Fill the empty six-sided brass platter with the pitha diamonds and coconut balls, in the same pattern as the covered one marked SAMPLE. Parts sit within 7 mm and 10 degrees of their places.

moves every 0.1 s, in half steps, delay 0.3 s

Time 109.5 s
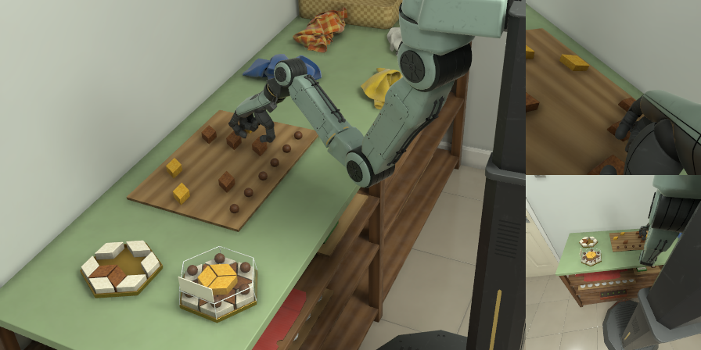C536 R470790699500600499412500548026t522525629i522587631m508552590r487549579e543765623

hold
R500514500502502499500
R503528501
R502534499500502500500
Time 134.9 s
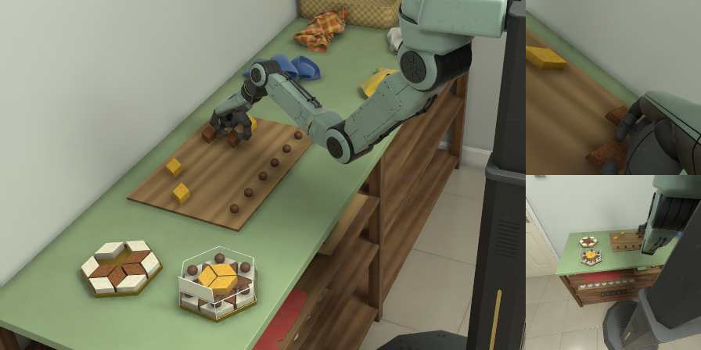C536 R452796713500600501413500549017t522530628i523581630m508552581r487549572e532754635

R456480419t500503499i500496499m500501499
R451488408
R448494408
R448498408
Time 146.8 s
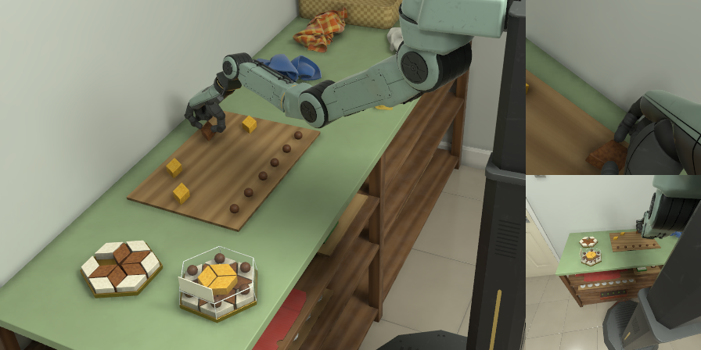C536 R433794724500600501413500549018t522530629i523581630m508553580r487549572e517735647

R460490405500480500500
R459494404500480500500
R459498404499480498500
R459500404497480499500
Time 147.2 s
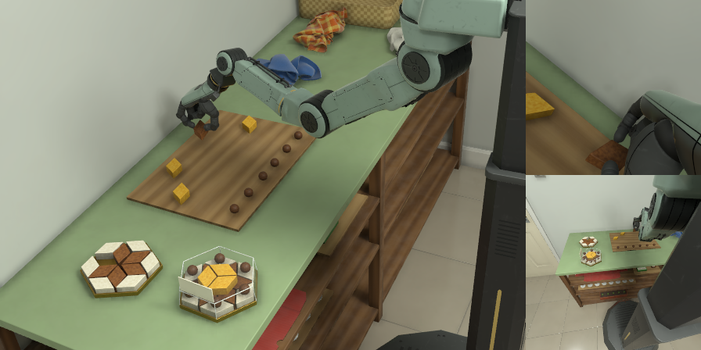C536 R429787714500600500409500542017t522531629i523581630m508553578r487550569e516740641

R459500404498478501500
R460500401500478500500
R460498401500480500500
R460500401497480499500
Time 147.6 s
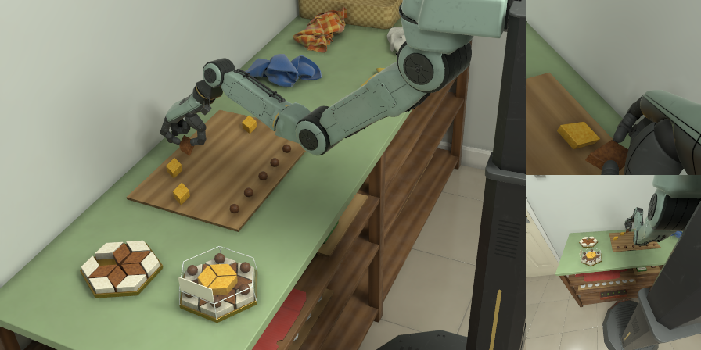C536 R419786690500600500404500526017t522531629i523580630m508554578r487550569e514745632

R459500404497480499500
R459498404498480501500
R461500403498480501500
R462500405500480500500
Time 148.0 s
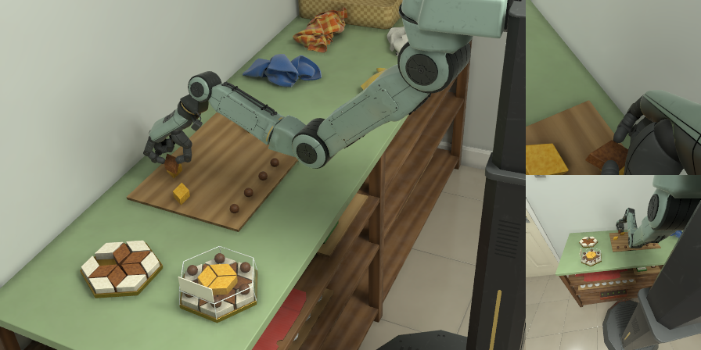C536 R411786671500600501401500512017t522531628i523580630m508554578r487550569e511748623

R460500405500480500500
R459500404498478501500t501504499i500496499
R459498404498480501500
R461498403498480501500
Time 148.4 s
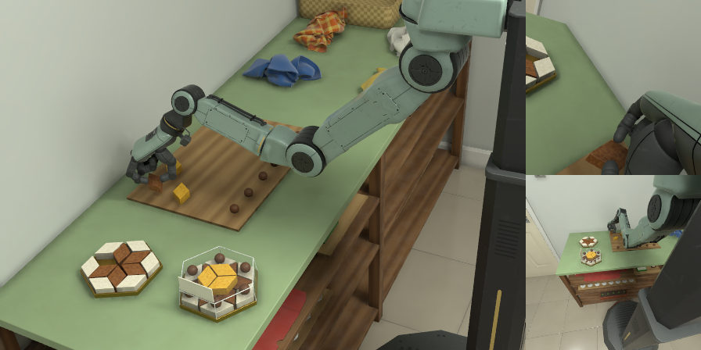C536 R402786649500600500400500497016t522531628i523580630m508554578r487550569e506748615

R461500403500480500500
R459500404500480500500
R459500404498480501500
R462502405498480501500
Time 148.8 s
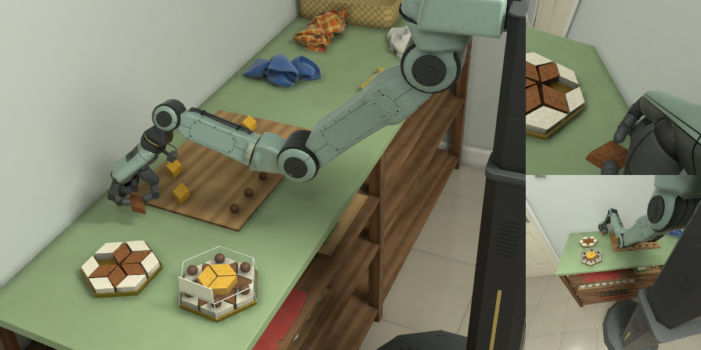C536 R392786624500600500402500479016t523532629i523580630m508554578r487550569e501746608

R465506410498480501500
R468510420499480503500
R474512439499482503500
R482512458500486500500
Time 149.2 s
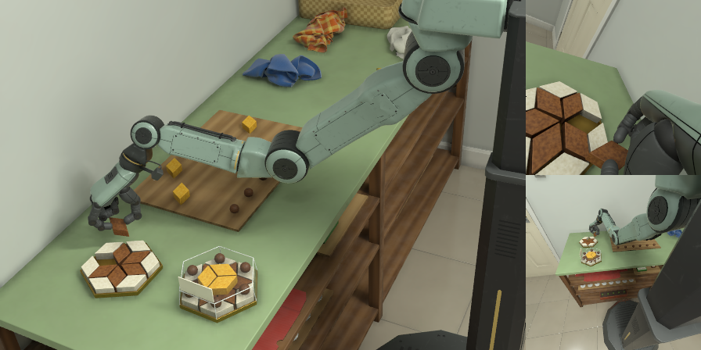C536 R384787603501600500407501464016t523532629i523579630m508554578r487550569e493740600

R489508476500490500500
R497504490
hold
hold
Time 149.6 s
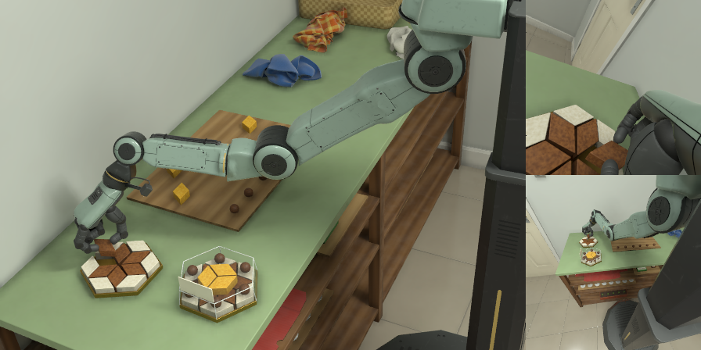C536 R378790588501600500413501451015t523532629i523579630m508554578r487550569e486733595

hold
hold
hold
R498500501
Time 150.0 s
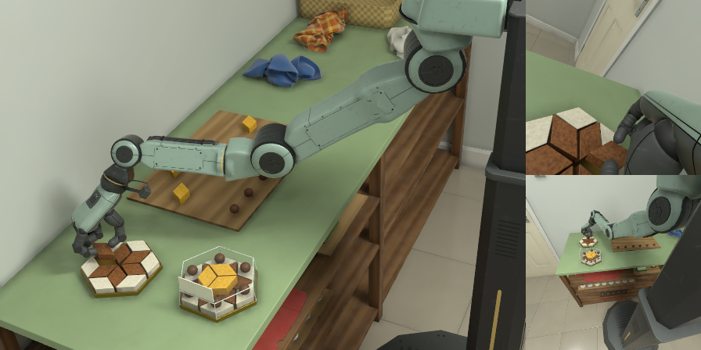C536 R377790587500600500414500450015t523532629i523579630m508554578r487550569e486732595

R497500504
R499498503
hold
hold
R501506497500504500500
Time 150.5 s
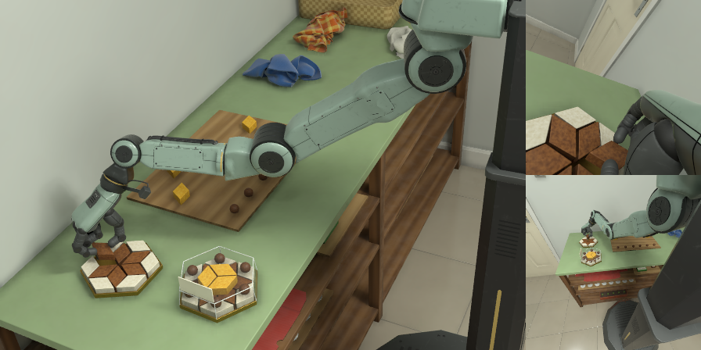C536 R377790587500600500414500450015t523532629i523579630m508554578r487550569e486731595

R501514497500506500500
R501518497
R501518497
R500522500
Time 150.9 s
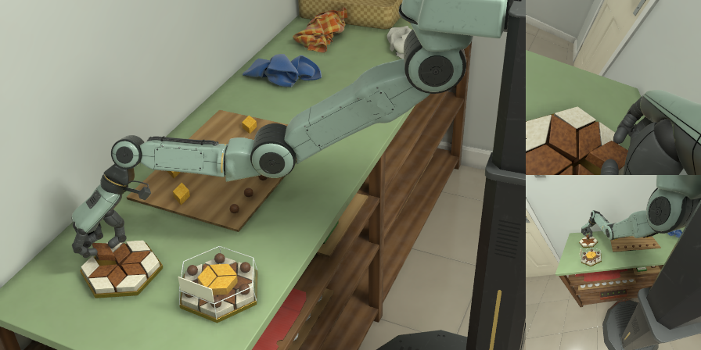C536 R377791587500600500413500451015t523532629i523579630m508554578r487550569e486732595

R501522502
R501518502
R500512500
R499506498
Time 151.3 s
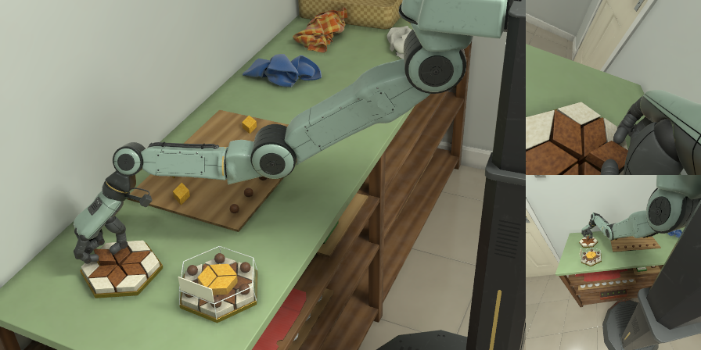C536 R377796587501600500412501452015t523532629i523579630m508554578r487550569e486732595

hold
hold
hold
Rt500502499i501498499
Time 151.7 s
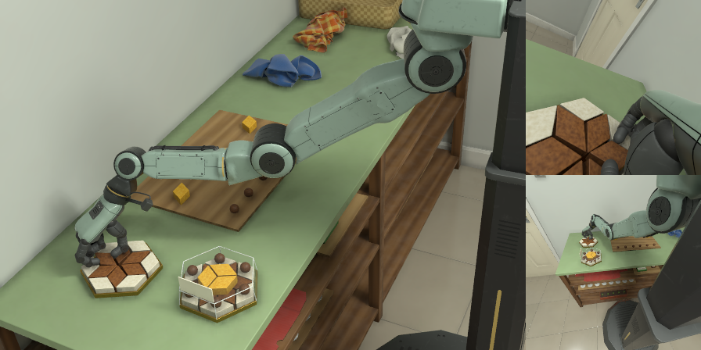C536 R377798587500600500412500452015t523532629i523579630m508554578r487550569e486732595

Rt499500500i500499500
Rt500499500i500501500
hold
R501500502t501498500i500502500
Rt500496500i499505500m500499505r500499504
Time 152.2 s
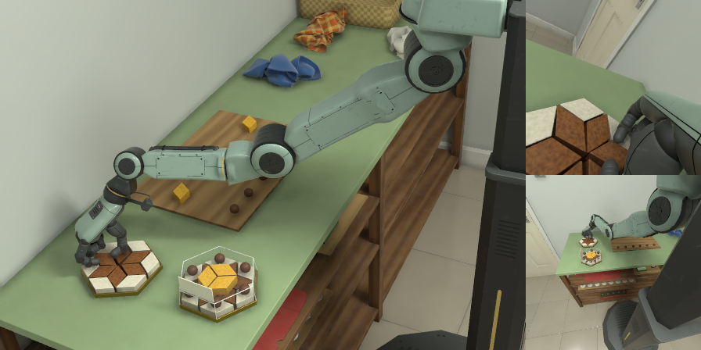C536 R377798587500600500412500452015t523532629i523579631m508554578r487550569e486732595

Rt499494500i499507500m500500507r500499507
Rt499496500i499506500m500499508r500499507
Ri499505500m500500506r500499506
hold
